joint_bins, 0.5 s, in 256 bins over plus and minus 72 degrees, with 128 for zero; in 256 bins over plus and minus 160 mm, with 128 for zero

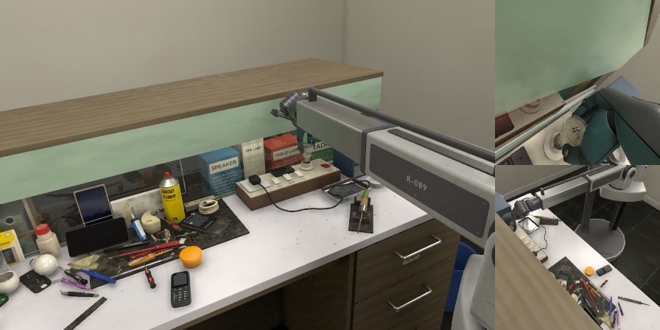R joints 52 88 308 -34 -67 69, 517 -742 136, 5 -6 -100, -38 -92 4, 41, tips 14 16 122, 24 72 123, 6 71 123, -8 29 69, -17 31 61. Torso joints 615. Camera 278 444 653, 34 -84 -43, -94 -34 -8

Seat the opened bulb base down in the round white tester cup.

128 125 129 127 130 130 70 129 128 128 128 128 128 128 128 128 128 128 128 128 128 128 128
